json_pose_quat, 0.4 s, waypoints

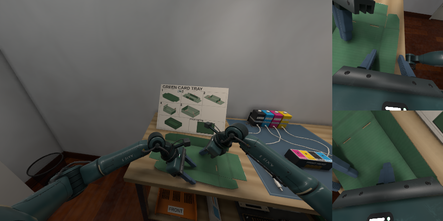R 532 -77 17, 23 44 -87, 90 -44 2, 0. L 415 -30 17, 0 -72 -69, -100 5 -6, 61. Base. Camera 117 19 464, 86 18 -48, 21 -98 0
{"right": {"position": [0.532, -0.077, 0.017], "rotation": [0.129, -0.819, -0.514, -0.220], "gripper": 0.000}, "left": {"position": [0.415, -0.030, 0.017], "rotation": [0.265, 0.626, -0.674, 0.289], "gripper": 0.061}, "base": [0.000, 0.000, 0.000]}

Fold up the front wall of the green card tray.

{"right": {"position": [0.532, -0.077, 0.009], "rotation": [0.129, -0.820, -0.515, -0.215]}, "left": {"position": [0.426, -0.031, 0.025], "rotation": [0.249, 0.616, -0.682, 0.306], "gripper": 0.060}}
